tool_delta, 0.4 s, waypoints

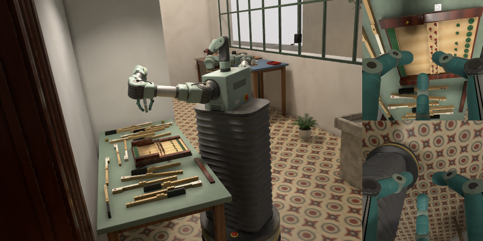R 179 550 2272, 0 100 0, 95 0 31, 32, tips 0 -24 147, 20 12 147, -21 12 146. L -283 508 1837, 1 100 0, 79 -1 62, 31, tips 0 24 147, 21 -12 146, -21 -12 146. Base. Camera 771, -4 31 95, 99 12 0

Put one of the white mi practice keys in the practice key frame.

R500500500500500500501t500500500i500500500m500500500 L522374601500500534500t500501500i500500500m500500500 B500500500
